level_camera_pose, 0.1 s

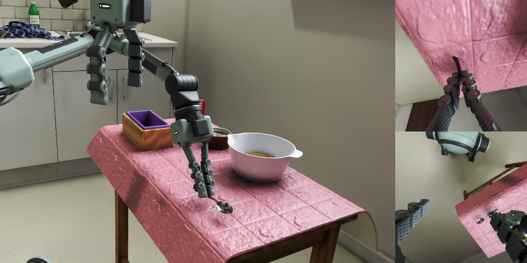R -117 156 592, 0 100 0, 25 0 97, 116. L 44 404 751, 28 87 -41, 84 -1 54, 6. Camera 444, 2 34 94, 100 -7 0
R471539398500600500525500597116 L511601438528587459584499554006

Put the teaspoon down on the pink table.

L511605437526587457585500553034
